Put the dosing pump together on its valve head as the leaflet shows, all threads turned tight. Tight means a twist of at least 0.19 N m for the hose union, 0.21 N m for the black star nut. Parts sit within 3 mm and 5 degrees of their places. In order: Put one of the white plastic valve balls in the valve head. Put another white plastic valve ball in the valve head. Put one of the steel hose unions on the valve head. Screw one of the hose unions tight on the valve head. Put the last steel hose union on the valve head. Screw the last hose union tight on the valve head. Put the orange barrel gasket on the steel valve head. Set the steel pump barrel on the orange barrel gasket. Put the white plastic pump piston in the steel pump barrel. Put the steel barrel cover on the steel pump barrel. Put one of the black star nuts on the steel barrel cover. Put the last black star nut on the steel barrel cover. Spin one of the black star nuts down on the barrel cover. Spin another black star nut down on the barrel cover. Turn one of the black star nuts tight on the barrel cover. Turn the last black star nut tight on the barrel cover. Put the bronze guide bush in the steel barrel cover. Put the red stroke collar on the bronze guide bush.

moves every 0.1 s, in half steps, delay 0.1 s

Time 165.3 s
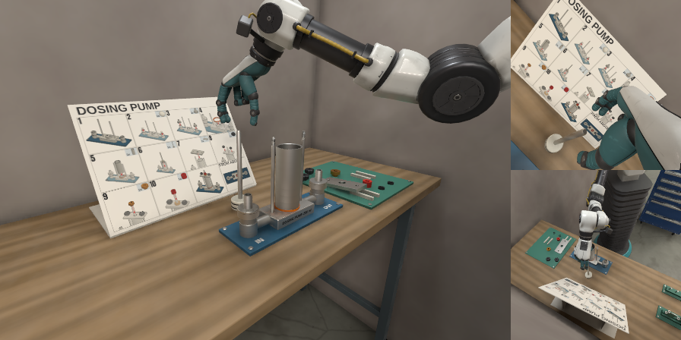C519 R484520402500600499418501558067t515506625i523588626m506588626r490540566l478539559e571500354

hold
R500520497501500501500t500511500i500489500m500488500
R500540497
R501548499503500500500t500510500i500489500m500488500
R501542499t500509500i500488500m500489500
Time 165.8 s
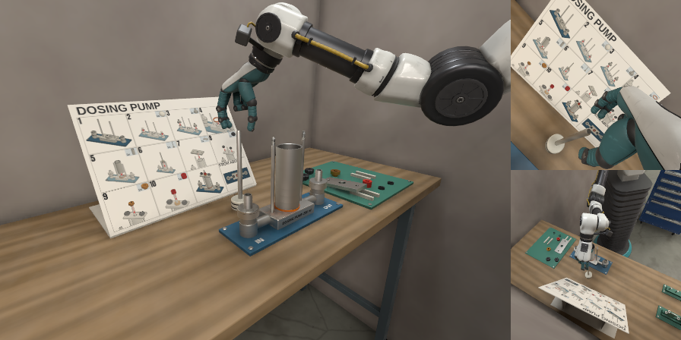C519 R484525402500600500418500558051t515513625i523579626m506579626r490540566l478539559e572502353

R503534497t500510500i500494500m500494500
R501522496i500494500m500495500
R503510497t500507498i500494498m500494498r500500499
Rt500502500i500497500m500498500r500500501
Rr500500501
